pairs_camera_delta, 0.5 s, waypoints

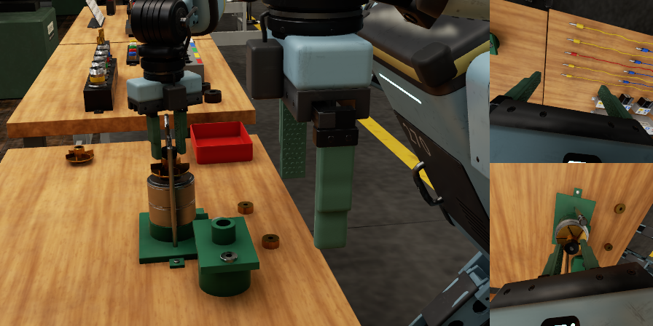R -126 -24 1018, 2 93 37, 84 -21 50, 33. L 48 22 459, 1 93 37, 13 36 -92, 110. Base. Camera 516, -1 -93 -37

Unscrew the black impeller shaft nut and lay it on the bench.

R: position x=+0 y=+0 z=+1 rotation rx=-0.5 ry=-6.4 rz=-2.7 grip=-17 | L: position x=+0 y=+0 z=+0 | base forward=+0 left=+0 turn_left=+0.0
